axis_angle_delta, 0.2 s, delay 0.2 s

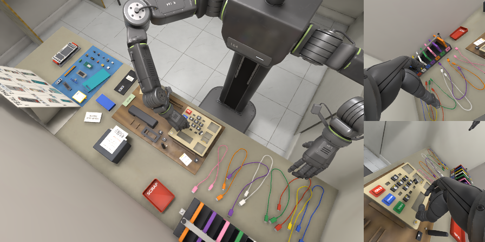R 490 -86 932, 0 0 -100, -5 100 0, 14, tips 14 21 90, 14 58 92, 5 37 62, -9 34 55, -18 32 50. L 423 332 1130, 0 0 -100, -100 0 0, 81, tips 13 10 103, 18 -89 104, 3 -90 105, -11 -90 102, -24 -88 86. Base. Camera 711 111 1738, -28 -23 -93, -58 81 -3

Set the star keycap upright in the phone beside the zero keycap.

right position: 4.9 -2.8 0.1; rotation: 0.05 0.13 -0.99 46.8; gripper: 1.4; thumb: 0.1 -0.1 0.0; index: 0.0 0.1 0.0; middle: 0.0 0.0 -0.1; ring: 0.0 0.1 -0.1; little: 0.1 0.0 -0.1
left position: 0.0 0.0 0.0
base: 0.0 0.0 0.0
